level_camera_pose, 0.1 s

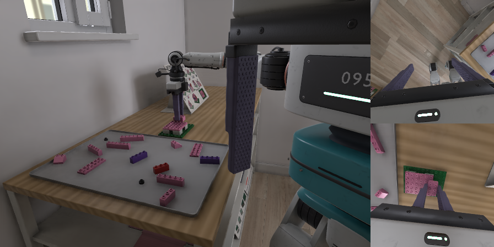R -40 328 1011, 1 100 1, 37 -1 93, 31. L 88 123 159, 0 100 0, -48 0 88, 128. Base. Camera 386, -1 34 94, 100 3 0
R490582503501600501537499593031 L522531290500600500452500588128 B500500500

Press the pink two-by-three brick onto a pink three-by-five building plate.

R490583503500600501537499593021
